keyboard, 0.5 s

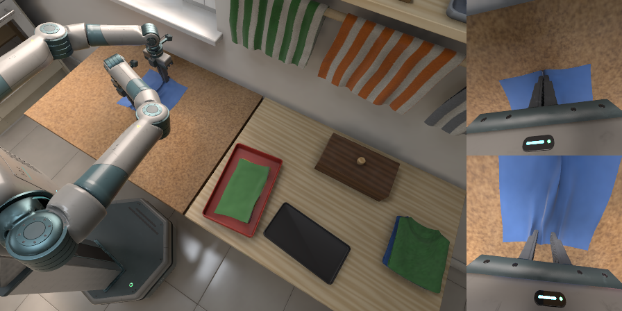R -453 1004 739, -1 100 0, 84 1 -55, 33. L -343 1005 905, 1 100 0, 84 0 -54, 3. Base. Camera 1779, 0 90 43, 100 1 0

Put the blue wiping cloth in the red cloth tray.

R> d9 r6 s6 z18
